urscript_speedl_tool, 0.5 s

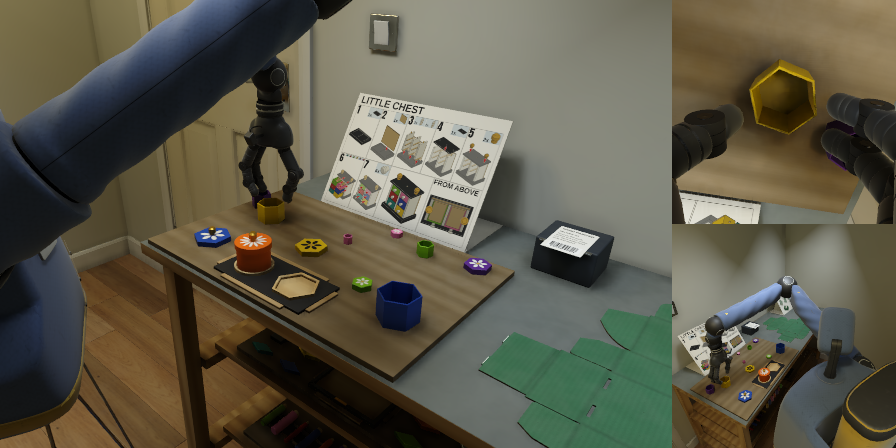R -141 459 1160, -1 100 0, -84 -1 54, 63, tips 0 -43 176, 15 42 178, -15 42 178. Base. Camera 545, 1 42 91, 100 -2 0

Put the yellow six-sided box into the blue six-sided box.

speedl(in_tool([0.000, -0.002, 0.034, 0.00, 0.00, 0.00]), a=5)
rq_move(150)
set_thumb([0.000, 0.000, 0.000])
set_index([0.000, 0.000, 0.000])
set_middle([0.000, 0.000, 0.000])
set_base([0.000, 0.000, 0.000])
